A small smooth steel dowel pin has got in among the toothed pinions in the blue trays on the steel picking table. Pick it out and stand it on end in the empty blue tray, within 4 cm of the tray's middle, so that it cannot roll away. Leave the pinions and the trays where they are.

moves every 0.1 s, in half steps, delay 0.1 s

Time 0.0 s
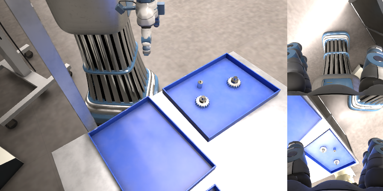C551 R493598389500600500513500599115t500428616i515570617m485570617e464474407 L544597481500600500487500401114t500572616i515429617m485429617e502486513

hold
R514506499500506500500t500505500i500494500m500494500
R535518495500518500500t500511500i500488500m500488500
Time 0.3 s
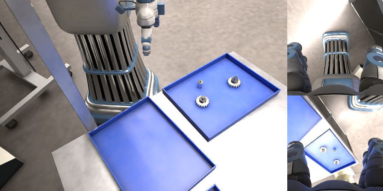C551 R493598389500600500513500599115t500429616i515570618m485570618e464474407 L544597481500600500487500401114t500572616i515429617m485429617e502486513

R556530493500524500500t500511500i500489500m500489500 L500500500
R572540491500526500500t500510499i500490499m500490499
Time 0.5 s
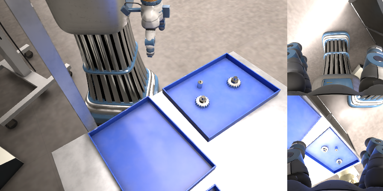C551 R498601388500600500522500598104t500435617i515562618m485562618e467477407 L544597481500600500487500401114t500572616i515429617m485429617e502486513

R579548490500526500500t500510499i500490499m500490499
R582550490500526500500t500511500i500489500m500489500
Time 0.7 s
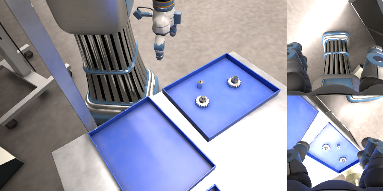C551 R507606387500600500531500595093t500441616i515557618m485557618e473482406 L544597481500600500487500401114t500572616i515429617m485429617e502486513

R582554490499526498500t500511500i500488500m500488500
R582558490499526498500t500512500i500488500m500488500
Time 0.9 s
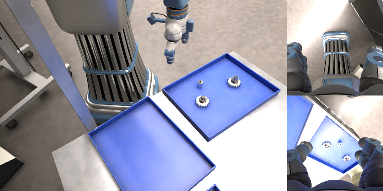C551 R516612386499600500541500591081t500447616i515551618m485551618e481489406 L544597481500600500487500401114t500572616i515429617m485429617e502486513

R578564491500526500500t500511500i500488500m500488500
R572568491499524498500t500511500i500488500m500488500
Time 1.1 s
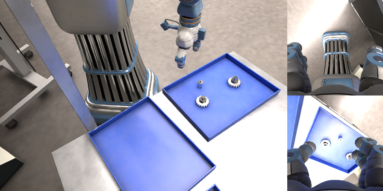C551 R525619385499600500550500587067t500454616i515544618m485544618e487498407 L544597481500600500487500401114t500572616i515429617m485429617e502486513

R561572492499524498500t500503500i500497500m500497500
R549572494499526498500t500511497i500491498m500491498
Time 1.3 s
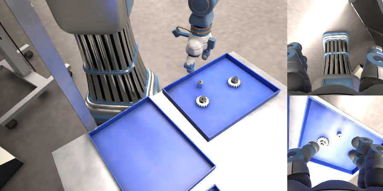C551 R533627384500600500558500582056t500460616i515538618m485538618e493507407 L544597481500600500487500401114t500572616i515429617m485429617e502486513

R532566495499526498500t500505500i500496500m500496500
R517558496499526498500t500507499i500494499m500494499
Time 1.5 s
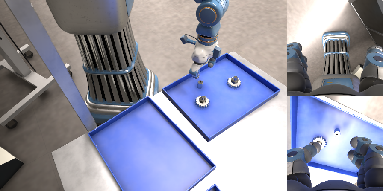C551 R538635383500600500566500575049t500463615i515535617m485535617e496517408 L544597481500600500487500401114t500572616i515429617m485429617e502486513

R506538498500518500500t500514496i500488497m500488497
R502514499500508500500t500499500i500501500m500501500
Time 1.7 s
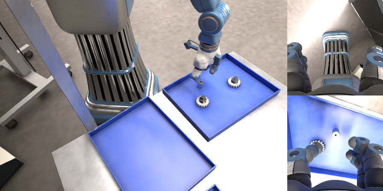C551 R539641383499600500572500569043t500467615i515532617m485532617e498525409 L544597481500600500487500401114t500572616i515429617m485429617e502486513

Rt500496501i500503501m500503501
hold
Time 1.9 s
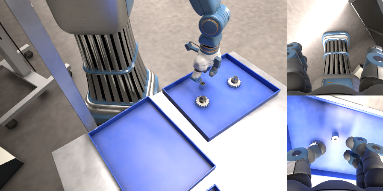C551 R540641383499600500574500568037t500470614i515529616m485529616e499527409 L544597481500600500487500401114t500572616i515429617m485429617e502486513

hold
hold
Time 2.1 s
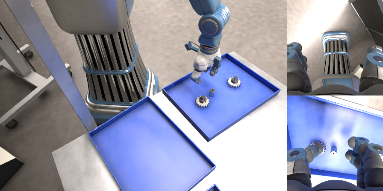C551 R540641383500600500574500568044t500466615i515533617m485533617e499527409 L544597481500600500487500401114t500572616i515429617m485429617e502486513

R502500496500514500500t500501500i500499500m500499500
R504500492500530500500t500504500i500495500m500495500
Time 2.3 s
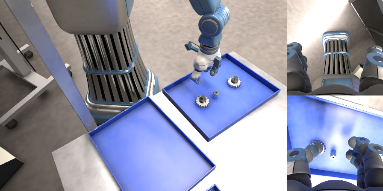C551 R540641383500600500575500567045t500465616i515533617m485533617e499527409 L544597481500600500487500401114t500572616i515429617m485429617e502486513

R506500488499534498500
R507498487499534498500t500501500i500499500m500499500
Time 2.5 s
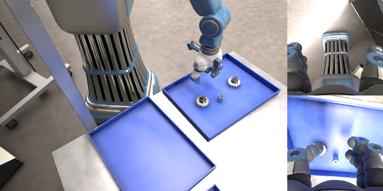C551 R540642382500600500583500556041t500467616i515531617m485531617e499528409 L544597481500600500487500401114t500572616i515429617m485429617e502486513

R506498488500536500500t500506499i500495499m500495499
R506498488500536500500t500502500i500499500m500499500
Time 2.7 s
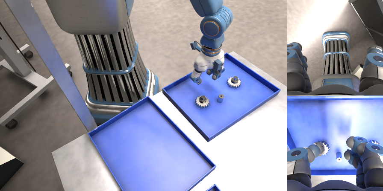C551 R541641380500600500589500545039t500468616i515530617m485530617e499529410 L544597481500600500487500401114t500572616i515429617m485429617e502486513

R506500488500534500500t500504499i500496499m500496499e506514508
R508500488500534500500t500509497i500492498m500492498
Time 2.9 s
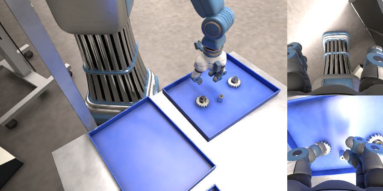C551 R542641379500600500595500532035t500471615i515528617m485528617e499530410 L544597481500600500487500401114t500572616i515429617m485429617e502486513

R508500488500534500500t500499500i500500501m500500501
R506500488500534500500t500497501i500502501m500502501
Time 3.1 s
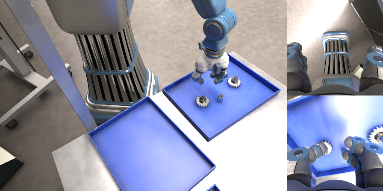C551 R543641378500600500598500519027t500475614i515525616m485525616e500531411 L544597481500600500487500401114t500572616i515429617m485429617e502486513

R506500488500536500500
R506500488500536500500
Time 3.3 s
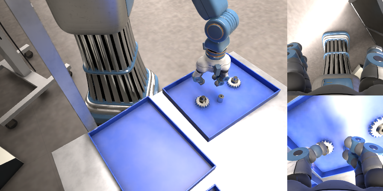C551 R544642376500600500600500506032t500472615i515526617m485526617e500533411 L544597481500600500487500401114t500572616i515429617m485429617e502486513

R506502488500534500500
R507502487499534498500
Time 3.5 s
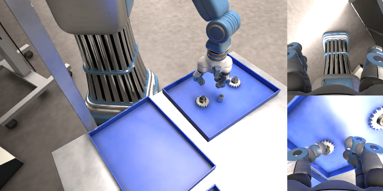C551 R544642375500600500600500492034t500471615i515527617m485527617e500535411 L544597481500600500487500401114t500572616i515429617m485429617e502486513

R507504489499534498500
R505508491500534500500
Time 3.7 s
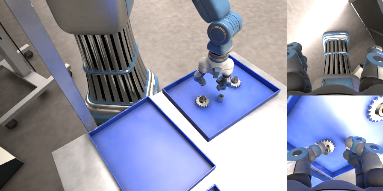C551 R545642373500600500598500479034t500470615i515527617m485527617e500537411 L544597481500600500487500401114t500572616i515429617m485429617e502486513

R505510491500534500500
R504510492500534500500
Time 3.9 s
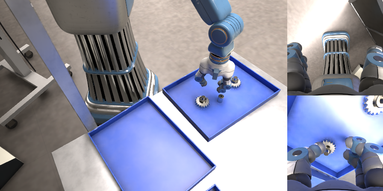C551 R546643372500600500594500466035t500470616i515528617m485528617e500539411 L544597481500600500487500401114t500572616i515429617m485429617e502486513

R501510494500536500500
R500514497500536500500
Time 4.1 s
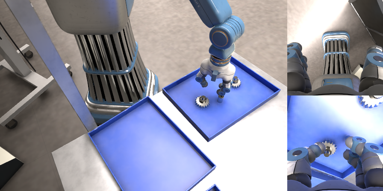C551 R546644371500600500589500454035t500470616i515528617m485528617e500542411 L544597481500600500487500401114t500572616i515429617m485429617e502486513

R502514499500534500500
R500514500500532500500
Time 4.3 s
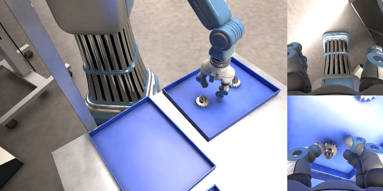C551 R546646371499600500581500442035t500470616i515528617m485528617e500544412 L544597481500600500487500401114t500572616i515429617m485429617e502486513

R500512500499520498500
R498514501
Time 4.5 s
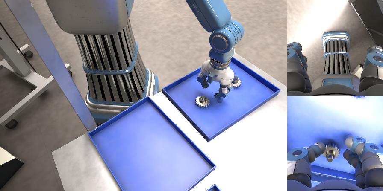C551 R546648371500600500574500433035t500470616i515528617m485528617e500547412 L544597481500600500487500401114t500572616i515429617m485429617e502486513

R498514501
R500514500
